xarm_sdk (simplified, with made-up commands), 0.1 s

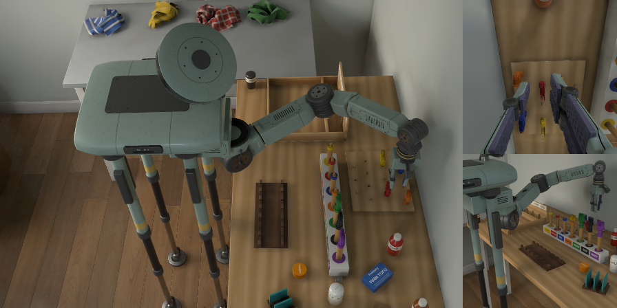R 787 -110 176, -1 0 -100, -100 4 1, 30. Base. Camera 363 -1213 1680, -8 63 -77, 100 3 -7
arm.set_servo_cartesian([787.3, -109.6, 175.7, 179.4, -0.1, -92.3])
arm.set_gripper_position(216)
base.move(0.0, 0.0, 0.0)

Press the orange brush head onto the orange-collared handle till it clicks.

arm.set_servo_cartesian([821.4, -96.1, 138.7, 180.2, -0.3, -92.7])
base.move(0.1, -0.1, 0.0)
